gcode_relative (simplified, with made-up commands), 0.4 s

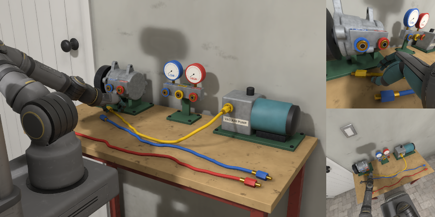R 507 204 27, 52 36 -78, 67 -73 11, 31, tips 12 18 105, 18 61 105, 4 61 105. Base. Camera -489 -689 513, 78 53 -35, 55 -83 -2

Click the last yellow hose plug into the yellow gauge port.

G91 G1 X5.6 Y13.5 Z-9.7 A0.0 B0.0 C0.0 S30.9
